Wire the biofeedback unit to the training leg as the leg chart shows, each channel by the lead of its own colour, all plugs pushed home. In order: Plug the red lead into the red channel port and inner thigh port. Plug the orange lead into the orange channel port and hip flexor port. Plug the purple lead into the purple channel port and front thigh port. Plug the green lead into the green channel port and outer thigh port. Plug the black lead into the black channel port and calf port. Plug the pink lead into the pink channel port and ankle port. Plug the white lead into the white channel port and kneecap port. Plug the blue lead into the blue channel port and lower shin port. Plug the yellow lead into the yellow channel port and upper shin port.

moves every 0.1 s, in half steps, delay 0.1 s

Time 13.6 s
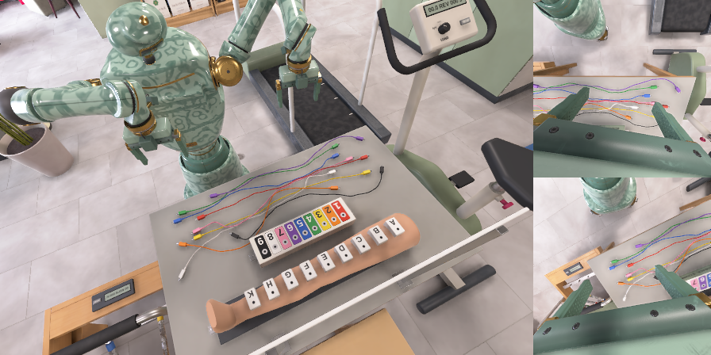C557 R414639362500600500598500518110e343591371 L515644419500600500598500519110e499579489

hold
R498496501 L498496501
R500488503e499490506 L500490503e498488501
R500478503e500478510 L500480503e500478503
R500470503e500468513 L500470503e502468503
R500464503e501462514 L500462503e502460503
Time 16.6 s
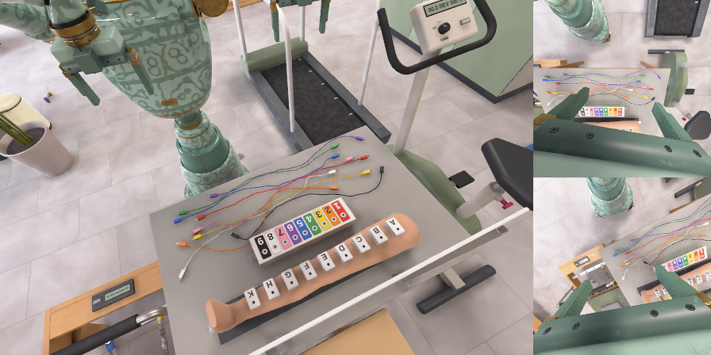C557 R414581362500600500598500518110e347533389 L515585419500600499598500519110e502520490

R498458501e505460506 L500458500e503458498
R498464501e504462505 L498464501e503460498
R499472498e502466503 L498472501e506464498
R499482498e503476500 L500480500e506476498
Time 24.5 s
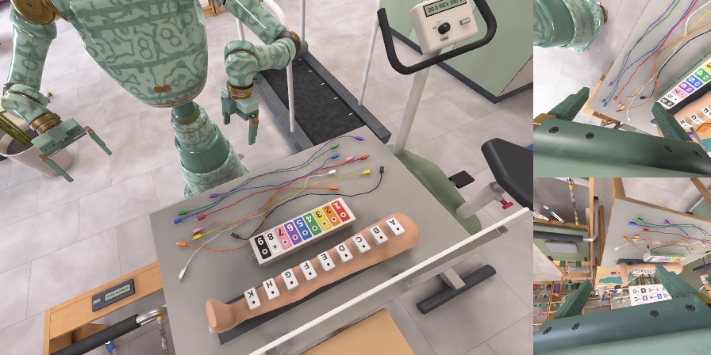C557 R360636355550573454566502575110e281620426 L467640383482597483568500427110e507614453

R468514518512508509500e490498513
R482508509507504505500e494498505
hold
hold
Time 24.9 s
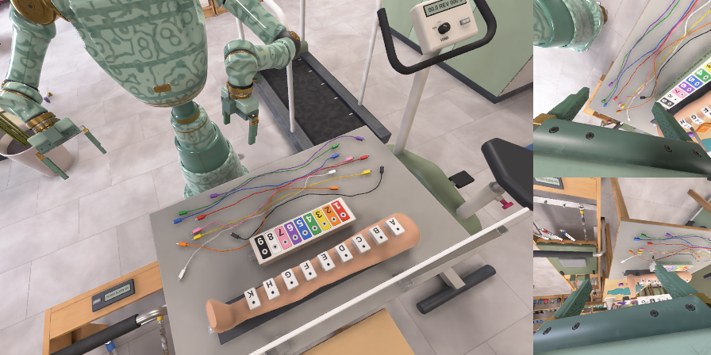C557 R354639359545579457569500572110e279620428 L467640384482597483568500427110e507614453

hold
R500498503
hold
B502501501
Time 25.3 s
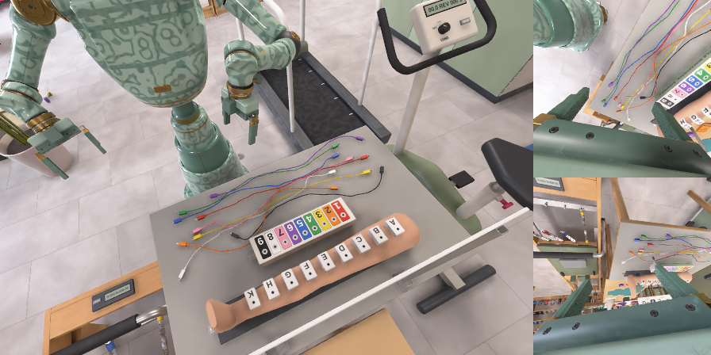C557 R354638359545579457569500572110e279620428 L467640384482597483568500427110e507614453

R500500500 B504504502
B508508504
B512511506
B515514508
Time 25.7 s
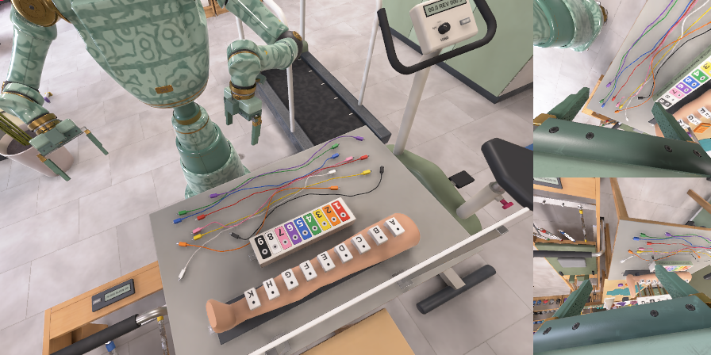C557 R359638356545579458568500573110e283620424 L472640382482597483569500428110e511614451

B518518509
B521521511
B523523512
B525524513
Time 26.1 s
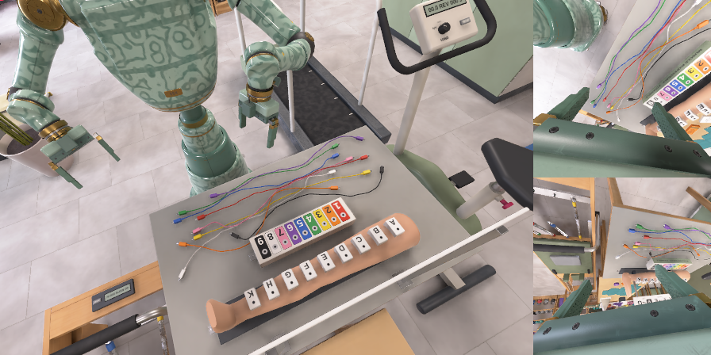C557 R375639347546579459566500575110e295620414 L487640377483597483572500430110e521614448

B528526514
B530528516
B531530516
B531531516
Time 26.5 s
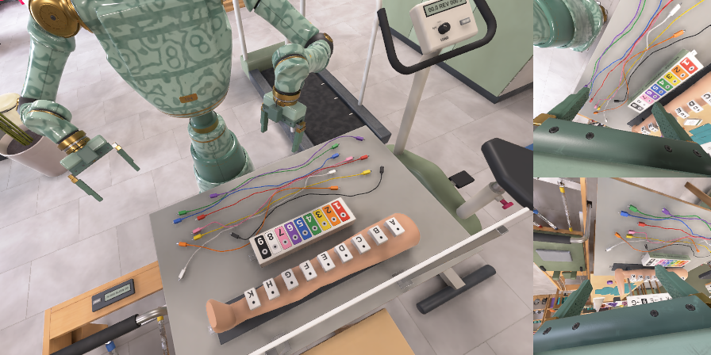C557 R392639338548579461563500578110e312620400 L503640372483597482574500433110e537614445

B532532517
B532532517
B532531517
B531530516
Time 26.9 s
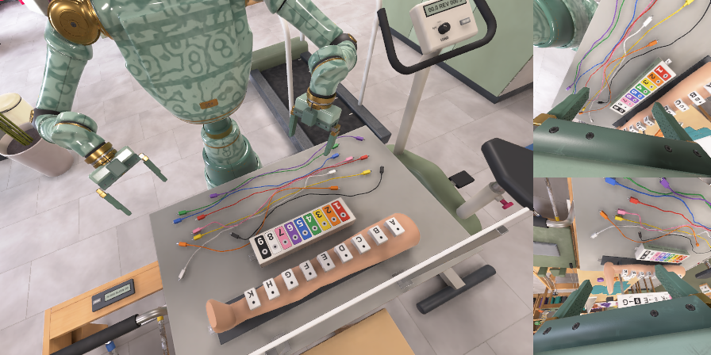C557 R415639327550579464559500581110e332620386 L524640367484597481578500437110e554614441

B530529516
B529528515
B527527514
B525525513
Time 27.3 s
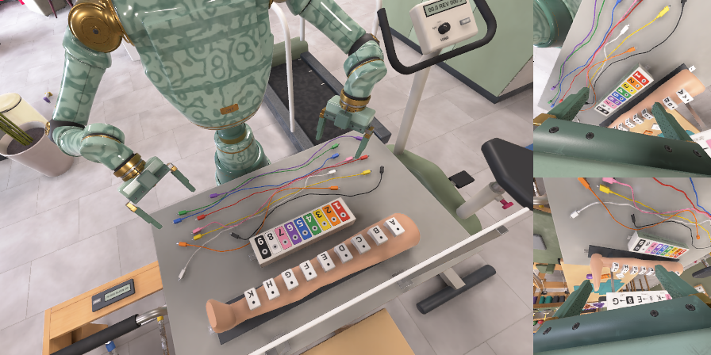C557 R436639319551579466555500584110e350620373 L543640364485597480581500441110e570614439

B523522512
B520519510
B517516509
B514513507
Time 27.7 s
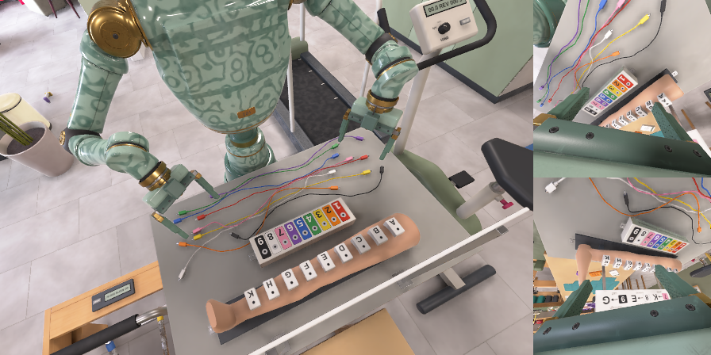C557 R452639313552579468552500585110e364620365 L557640362486597480582500443110e581614438

B511510506
B507507504
B504504502
hold
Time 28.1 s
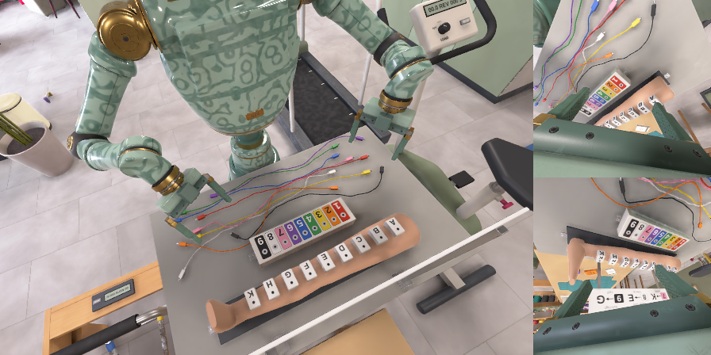C557 R457639311553579468551500586110e369620362 L562640361486597480583500444110e585614438

hold
hold
hold
R500500503501500502460 L501502502500500500460
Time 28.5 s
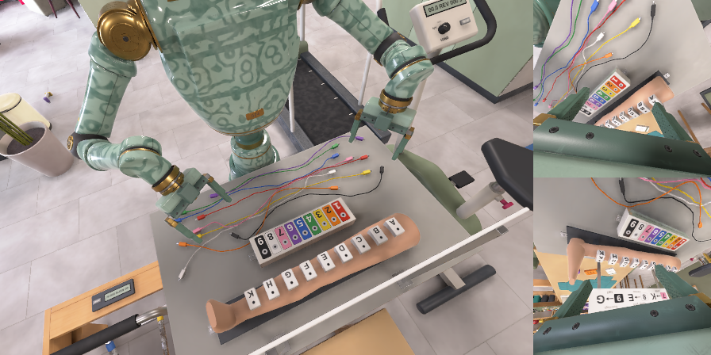C557 R457639312553579469551500586110e369620362 L562640361486597480583500444105e585614437

R495508507501496507460 L503508508503504495460
R489518511501490517460 L504516515507508489460
R484526518500484526460 L506524521510510484460
R482530522502482532460 L510530525514512482464
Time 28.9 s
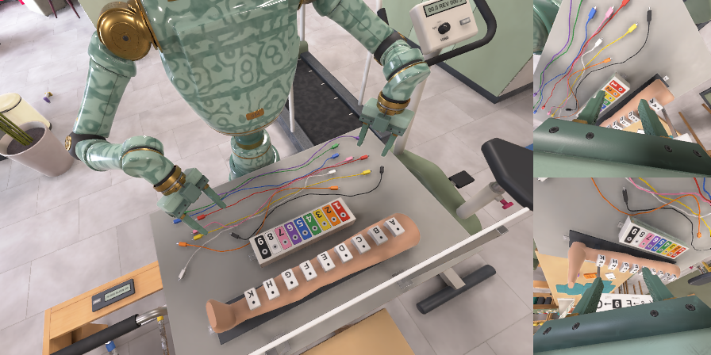C557 R455642314546584472545505589039e368618360 L563643364492599485580497440030e585614438

R478538527503480533484 L511536530515514480500
R474544528502480534500 L512544534517514479500
R470548533502480534500 L512548539517514479500e491512512
R469550535502482534500 L514550540515514480500
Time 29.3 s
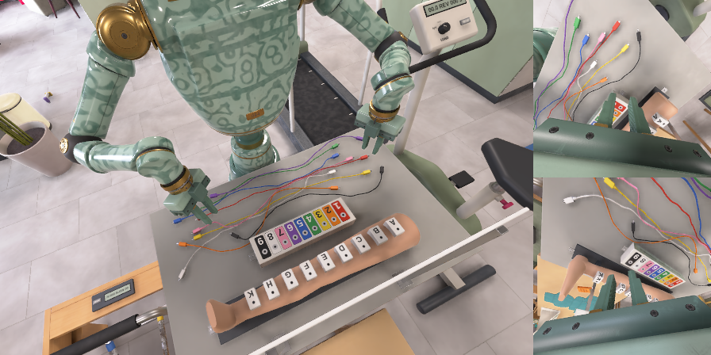C557 R449653321524595479527514595023e369616357 L566654372507600498572493431023e585615439

R469552535502480534500 L515552542515514480500
R470552536503480533500e512516503 L515552542514514479500
R470552536503482533500 L515552542514514479500
R470554536502482534500 L512552541515512480500
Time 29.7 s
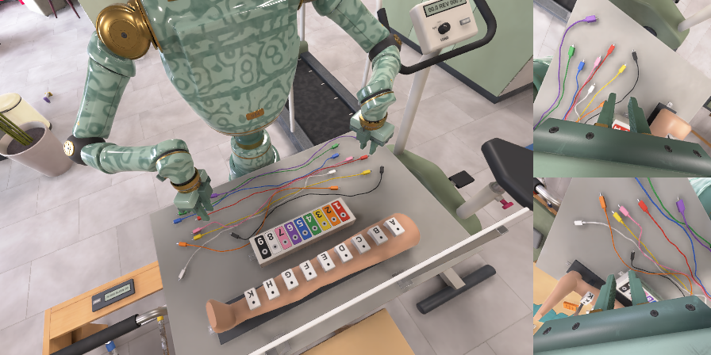C557 R442664328503598482509517598023e371618358 L569665381522597508563491423023e583618444

R470552536502480534500 L515552542515512480500
R469552535502480534500 L515552542515514480500
R469552535502480534500 L512552541515514480500
R470552536502482534500 L512552541514514479500
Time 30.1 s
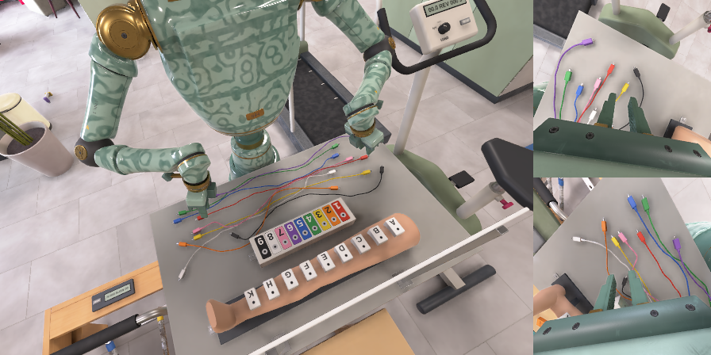C557 R436674335483597482492517598023e375622359 L571675389535592515555492417023e580621447

R470552536502482534500 L514552540514514479500
R470554533503480533500 L514554540517514479500
R473554531503480533500 L512552534515514480500
R477550526502480534500 L509550528515514480500
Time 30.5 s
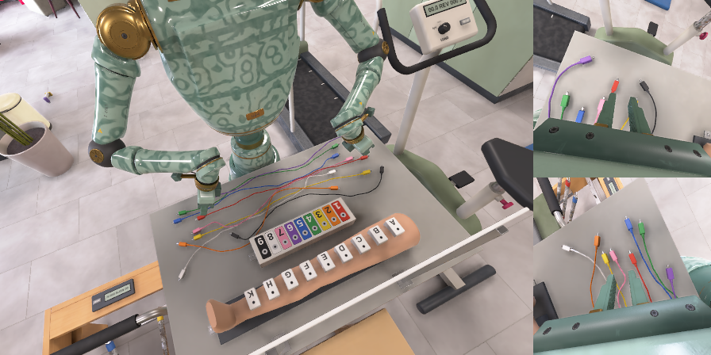C557 R429687343460589479472510596023e380627362 L574688398553583521543495410023e577625450

R485544520502480534500 L506544521515514480500
R490540513502482532500 L504538515514512479500
R495534507501484527500 L502532506512512483500
R498528504502488522500 L501526502509510488500
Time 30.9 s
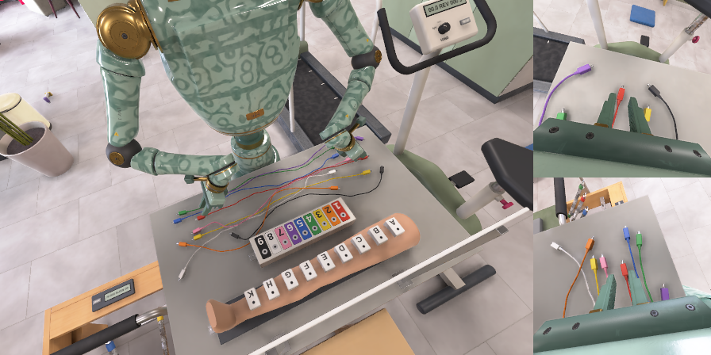C557 R427696345444578474459501591023e388633365 L575696400565572523534499406023e572629447

R501516502500494513500 L500514500505504493500
hold
L500500500500500500500
hold
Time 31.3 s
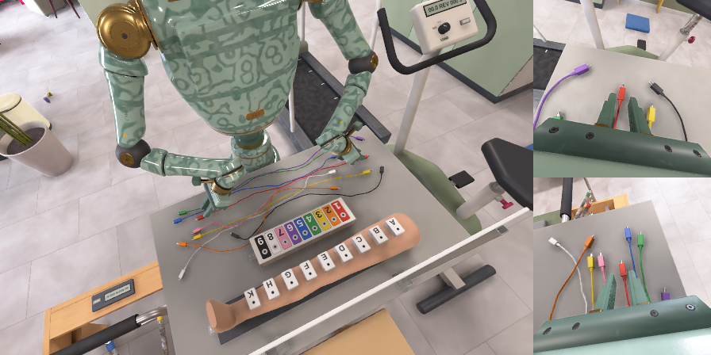C557 R427697345441576472458500591023e391634366 L575697400567571524533500406023e570630446

hold
R485512494 L516512508
R470524488502502499500 L529524511500502500500
R474528490 L526528507
R486526496500504500500 L514526504
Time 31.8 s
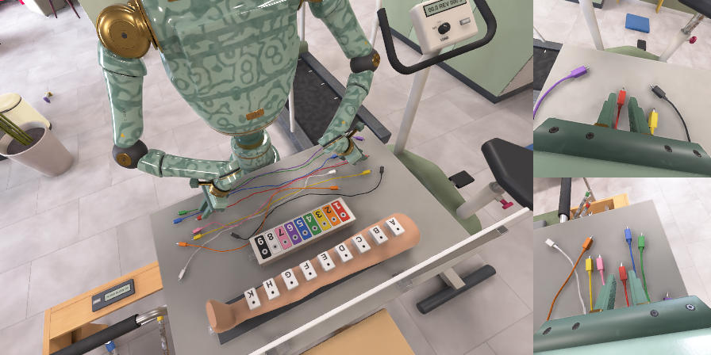C557 R423701343441577473458500591023e389632364 L580702402567570523532500405023e572628446

R493516498 L505516503498502501500
hold
hold
R501500502500500500477 L500502500500500500477
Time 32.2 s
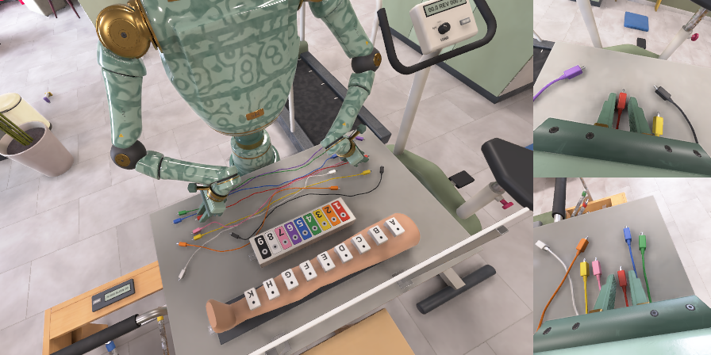C557 R422703343441576474460500592023e389632363 L580703402567571522532500405023e572628446

hold
hold
R500498500
hold
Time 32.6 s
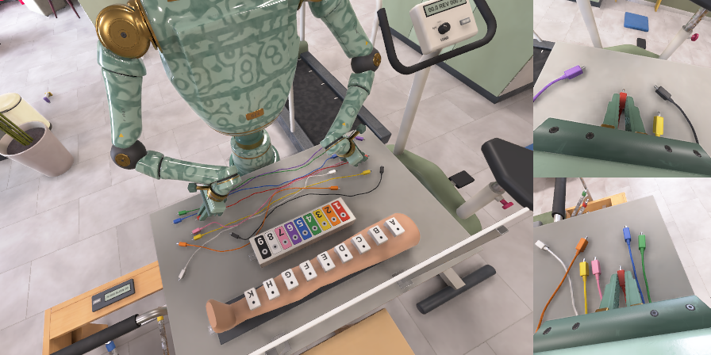C557 R422703343441576474460500591011e389632363 L580703402567571522532500405011e572628446

hold
hold
R506476501501502494500 L499486498495496504500
R510452503499504488500 L496468498489492506500
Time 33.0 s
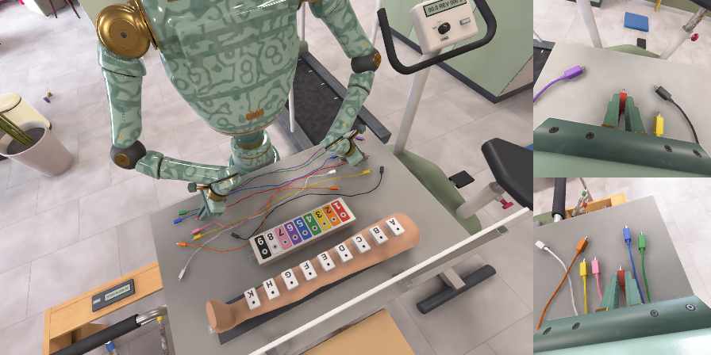C557 R423701343442577474460500592011e388632363 L580702402566572522533499405011e573628446

R517428499498510481500 L492450496483488511500
R529414498496514475500 L489440493477484513500
R546408487496514472500e491480476 L486430486476480514500
R561410477496514472500e507462438 L483422475477480516500
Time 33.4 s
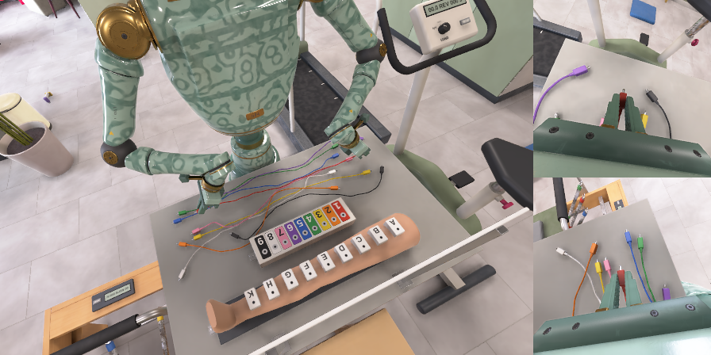C557 R429684342454586477469509595011e383629362 L578690400557580517544488411011e578623452

R573416470498514471500e523448413 L481422466477480516500
R577420468498516471500e530440408 L479424460474480515500
R580422465498516471500e534436414 L477428455474480515500
R582424466498514471500e536434423 L476430450475480517500
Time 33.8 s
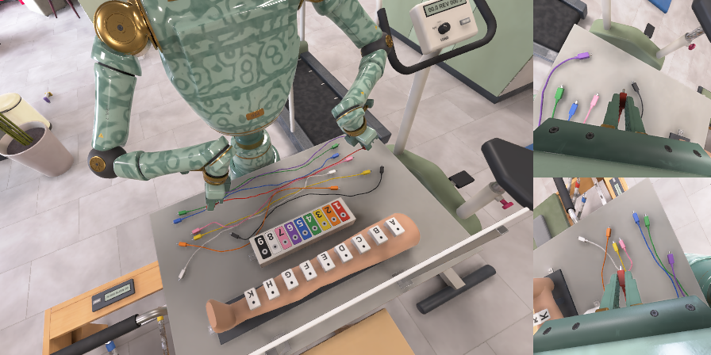C557 R447665335473594479484517597011e389617344 L573672390544590507560477423011e581620452

R582424466499514470500e536442439 L476430447475480517500
R581424467499514470500 L476432447474482515500
R582426466497514470500 L475434446476482514500
R582430466495514471500 L473438443476480514500
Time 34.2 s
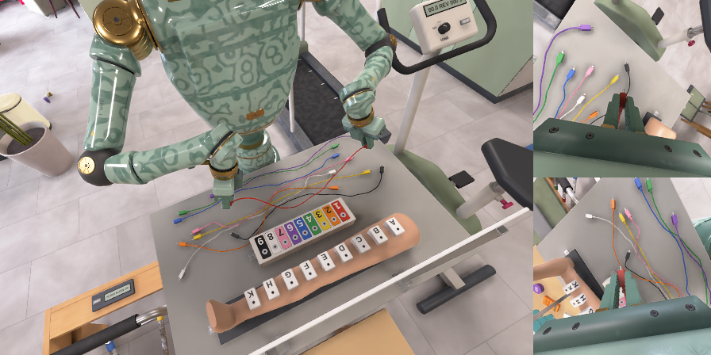C557 R463651328489597479496520598011e398607334 L568659380534594497571472435011e582619446

R588438464497516470500 L471446437475480517500
R594446461497514470500 L467456432475482517500
R599460461497514470500e561514503 L464466429474482515500e477516457
R602472461497514470500 L460472427472480517500e467524458
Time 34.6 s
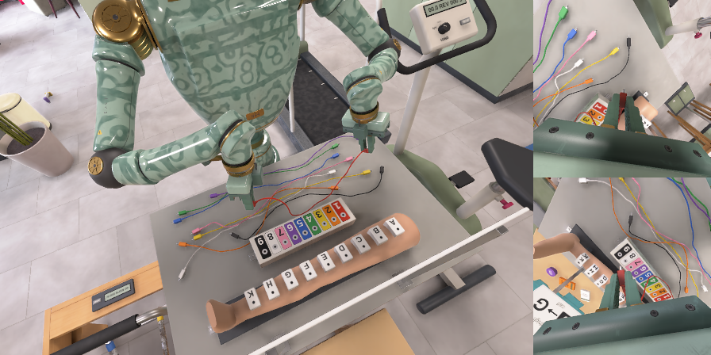C557 R483640320508597478512521597011e409606331 L562650366525596484583471452011e580619436

R603482460495514471500 L459478425472480517500e461526457
R605488458495514471500 L459486422474482515500e458526459
R608488459494514469500 L459494422474482515500e454528465
R608488459494516469500e570518524 L459504425474480515500
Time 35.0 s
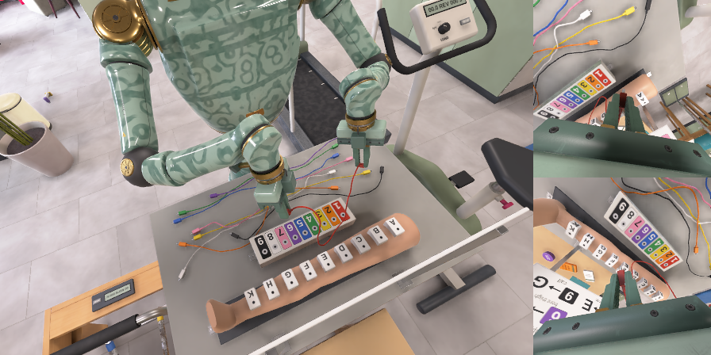C557 R506637312525593474526519595011e425610334 L553647349517594469592474470011e572625426

R606488460495516468500 L466530438472480517500
R606492463495514468500 L475556451471480515500
R604504461494514469500 L485576474471482515500
R597524465494514469500 L493586491474482515500
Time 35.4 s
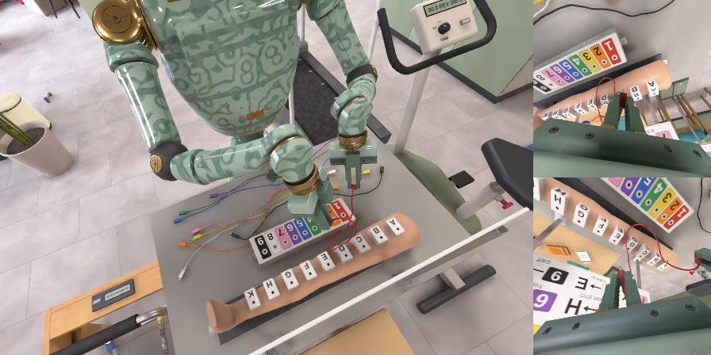C557 R529636303542585468541514590011e439610339 L547657338512588453598481489011e564631429

R571560474494514469500 L499588498474482515500
R542592485495516471500 L498586501474480515500
R515604493497516470500 L500576503473480514500
R502598499495514471500 L501566504473482514500
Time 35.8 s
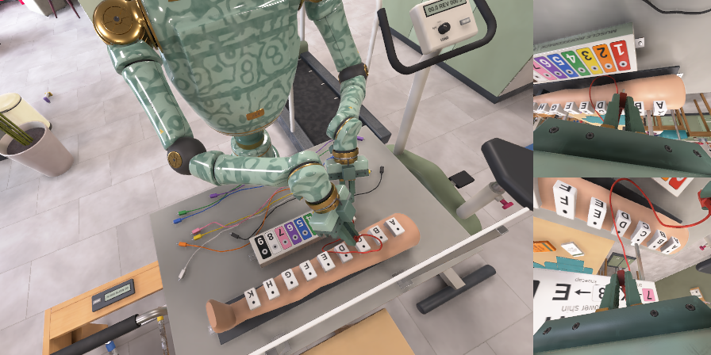C557 R540654299556572460554505584011e442616345 L547676337511577437599493508011e560636441

R497582502496512475500 L501554504477484513500
R497562502497510480500 L501542504482488509500
R497536502 L501524504491494505500
hold
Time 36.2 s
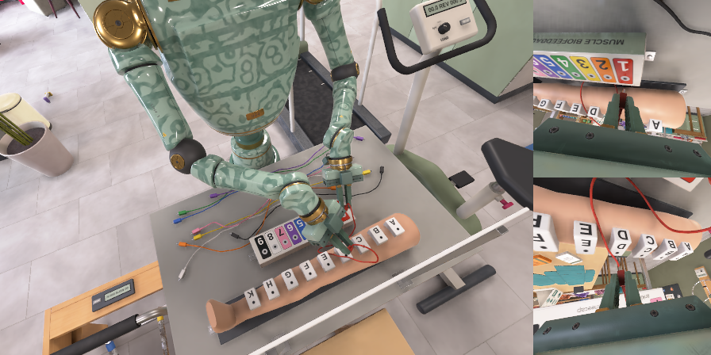C557 R539665299562564455559500581011e439623351 L547684338511571430599500516011e556638447

R498502501 L500502503500500500500
hold
L498500501
R500502500 L498500501
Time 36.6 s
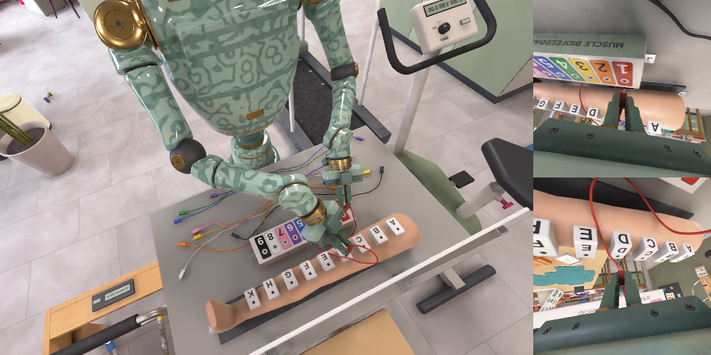C557 R539665299562565455559500581011e439623351 L547684338511571430599500516011e556638447

R499514498 L499510498
R500526500 L499522496e499500493
R500526500 L498522497e499500493
R500518500 L500516500
